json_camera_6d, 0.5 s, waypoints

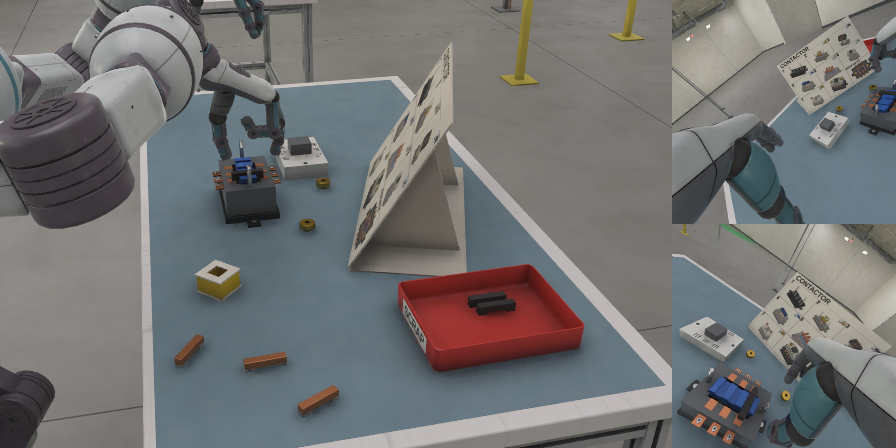R -148 -133 1332, 1 87 49, 98 -11 19, 42, tips 21 15 153, 21 101 155, 9 54 93. L -245 -422 1657, 0 87 49, -99 -7 13, 119, tips 21 14 152, 30 -130 154, 6 -130 154. Base. Camera 676, 0 -87 -49
{"right": {"position": [-0.148, -0.133, 1.332], "rotation": [-0.220, -0.476, 0.851, 0.975, -0.113, 0.189], "gripper": 0.042, "thumb": [0.021, 0.015, 0.153], "index": [0.021, 0.101, 0.155], "middle": [0.009, 0.054, 0.093]}, "left": {"position": [-0.245, -0.422, 1.657], "rotation": [-0.145, 0.483, -0.864, -0.989, -0.070, 0.127], "gripper": 0.119, "thumb": [0.021, 0.014, 0.152], "index": [0.030, -0.130, 0.154], "middle": [0.006, -0.130, 0.154]}, "base": [0.000, 0.000, 0.000]}

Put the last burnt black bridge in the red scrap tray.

{"right": {"position": [-0.163, -0.136, 1.378], "rotation": [-0.222, -0.478, 0.850, 0.975, -0.116, 0.189], "gripper": 0.042, "thumb": [0.021, 0.014, 0.153], "index": [0.021, 0.101, 0.155], "middle": [0.009, 0.054, 0.093]}, "left": {"position": [-0.245, -0.423, 1.656], "rotation": [-0.146, 0.482, -0.864, -0.989, -0.068, 0.129], "gripper": 0.119, "thumb": [0.021, 0.013, 0.152], "index": [0.030, -0.130, 0.154], "middle": [0.006, -0.130, 0.154]}, "base": [0.000, 0.000, 0.000]}
